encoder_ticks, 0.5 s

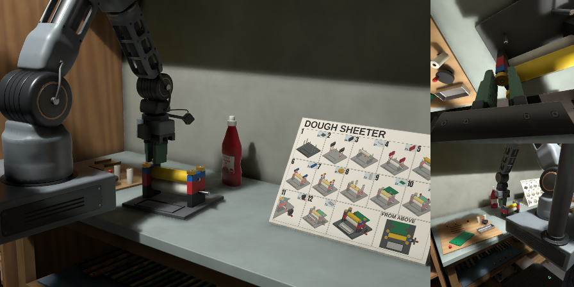R joints -5 26 124 0 30 -171, 428 34 110, 0 0 -100, -8 -100 0, 20. Torso joints 450. Base. Camera -605 -1067 483, 74 64 -22, 66 -75 0
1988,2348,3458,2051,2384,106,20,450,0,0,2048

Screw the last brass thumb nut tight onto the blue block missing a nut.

1987,2348,3459,2047,2383,681,14,450,0,0,2048
